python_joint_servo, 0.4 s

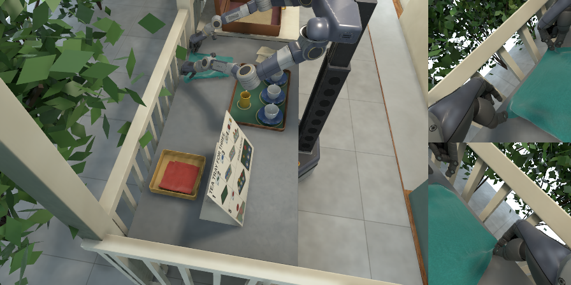R joints 27 63 -91 38 89 -21 -19, 715 -189 27, 18 7 -98, 91 36 19, 0, tips 14 40 126, 16 52 126, 6 44 67, -10 41 60, -21 40 54. L joints 18 64 -96 49 39 -21 41, 701 59 51, 25 -10 -96, -90 35 -27, 13, tips 15 -27 125, 15 -66 125, 6 -43 74, -10 -40 66, -22 -39 60. Torso joints 633. Base. Camera 313 1353 1270, 10 -56 -82, -98 -17 0
right.servo_j([0.465, 1.097, -1.591, 0.657, 1.551, -0.364, -0.336])
right.gripper.move(0.000)
right.move_thumb(0.014, 0.040, 0.126)
right.move_index(0.016, 0.052, 0.126)
right.move_middle(0.006, 0.044, 0.067)
right.move_ring(-0.010, 0.041, 0.060)
right.move_little(-0.021, 0.040, 0.054)
left.servo_j([0.318, 1.116, -1.671, 0.862, 0.685, -0.364, 0.717])
left.gripper.move(0.013)
left.move_thumb(0.015, -0.027, 0.125)
left.move_index(0.015, -0.066, 0.125)
left.move_middle(0.006, -0.043, 0.074)
left.move_ring(-0.010, -0.040, 0.066)
left.move_little(-0.022, -0.039, 0.060)
torso.move(0.633)
base.move(0.000, 0.000, 0.000)

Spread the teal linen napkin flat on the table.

right.servo_j([0.464, 1.097, -1.591, 0.655, 1.551, -0.364, -0.337])
right.move_thumb(0.015, 0.050, 0.123)
right.move_index(0.018, 0.044, 0.123)
right.move_ring(-0.010, 0.041, 0.059)
right.move_little(-0.021, 0.041, 0.054)
left.servo_j([0.452, 0.983, -1.589, 1.300, 0.245, -0.809, 1.067])
left.gripper.move(0.012)
left.move_thumb(0.015, -0.028, 0.125)
left.move_middle(0.006, -0.044, 0.074)
left.move_ring(-0.010, -0.041, 0.066)
left.move_little(-0.021, -0.039, 0.060)
